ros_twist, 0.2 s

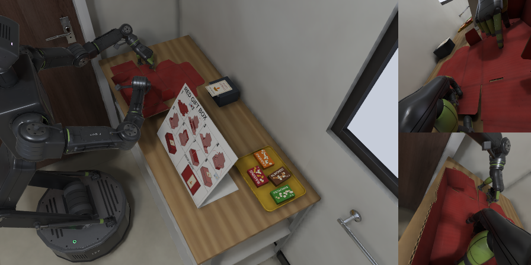R 492 145 14, 2 1 -100, 28 96 1, 68, tips 14 -11 123, 14 100 125, 6 44 73, -10 41 65, -21 39 59. L 599 360 0, 8 -12 -99, -52 84 -15, 28, tips 16 -17 107, 16 -77 108, 6 -44 74, -10 -40 66, -21 -39 60. Base. Camera 234 -984 1188, 29 54 -79, 90 -44 3

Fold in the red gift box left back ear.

right_twist: {linear: {x: 0.000, y: 0.000, z: 0.000}, angular: {x: 0.00, y: 0.00, z: 0.00}}
right_gripper: {position: 0.065}
right_thumb: {thumb_x: 0.000, thumb_y: 0.000, thumb_z: 0.000}
right_index: {index_x: 0.000, index_y: 0.000, index_z: 0.000}
right_middle: {middle_x: 0.000, middle_y: 0.000, middle_z: 0.000}
right_ring: {ring_x: 0.000, ring_y: 0.000, ring_z: 0.000}
right_little: {little_x: 0.000, little_y: 0.000, little_z: 0.000}
left_twist: {linear: {x: 0.003, y: -0.024, z: 0.007}, angular: {x: 0.00, y: 0.00, z: 0.00}}
left_gripper: {position: 0.028}
left_thumb: {thumb_x: 0.000, thumb_y: 0.000, thumb_z: 0.000}
left_index: {index_x: 0.000, index_y: 0.000, index_z: 0.000}
left_middle: {middle_x: 0.000, middle_y: 0.000, middle_z: 0.000}
left_ring: {ring_x: 0.000, ring_y: 0.000, ring_z: 0.000}
left_little: {little_x: 0.000, little_y: 0.000, little_z: 0.000}
cmd_vel: {linear: {x: 0.000, y: 0.000}, angular: {z: 0.00}}
